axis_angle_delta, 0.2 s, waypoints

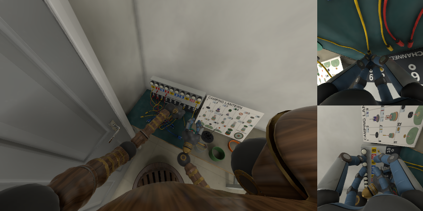R 412 -355 215, 81 -59 0, 42 57 -70, 36, tips 0 -28 179, 27 0 179, 0 27 179, -28 0 178. L 596 -339 43, 22 -55 -81, 45 79 -42, 0, tips 0 10 181, 8 -3 183, -3 -8 183, -10 2 184. Base. Head -10 54. Camera 104 -16 946, 57 -10 -81, -18 -98 0

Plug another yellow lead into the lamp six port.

right position: 0.0 0.0 0.0; index: 0.0 0.0 0.0; middle: 0.0 -0.1 0.0; ring: 0.0 0.0 0.0
left position: 0.0 -0.1 0.1; gripper: 0.0; thumb: 0.0 -3.8 -2.9; index: -5.5 0.3 -4.6; middle: 0.3 5.6 -4.5; ring: 5.7 -0.2 -4.7
base: 0.0 0.0 0.0
head: 0.0 -0.1
